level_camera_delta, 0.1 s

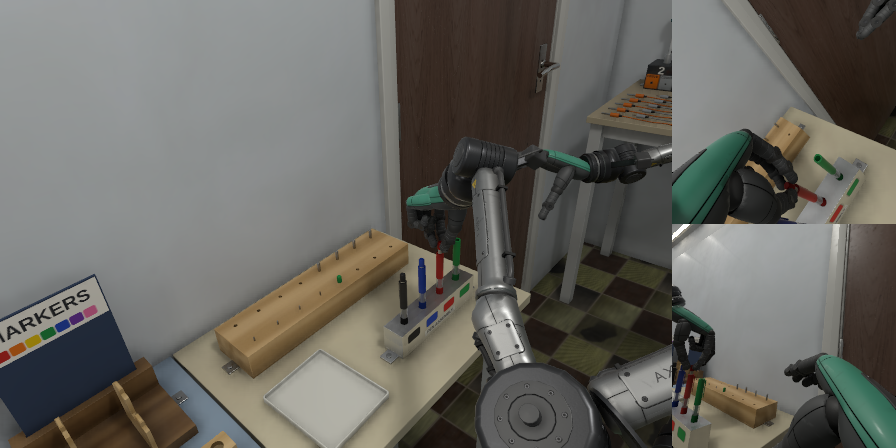R 327 469 855, -78 53 -34, -62 -70 36, 96, tips 15 -12 123, 21 106 124, 4 106 125, -13 107 122, -28 104 102. L 132 452 678, -3 100 4, 38 5 -92, 3, tips 15 -37 124, 24 -54 125, 7 -55 125, -10 -40 65, -22 -39 58. Base. Camera 610, -5 51 86, 100 10 0

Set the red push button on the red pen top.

R500500500t500500500i500500500r500500500 L500503500500500500498t500500500i500500500m500500500r500500500l500500500 B500500500
